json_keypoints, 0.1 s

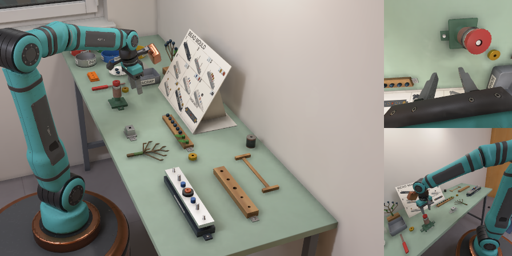R 406 316 82, 16 4 -99, -30 95 -1, 50. Camera 130 -1571 1050, 23 82 -52, 97 -26 1
{"arm": {"points": [387.5, 311.7, 200.6, 416.8, 282.7, 82.7, 396.1, 349.2, 81.7]}}

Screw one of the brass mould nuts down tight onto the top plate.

{"arm": {"points": [381.7, 396.7, 197.0, 405.3, 368.9, 77.5, 372.8, 430.5, 77.0]}}
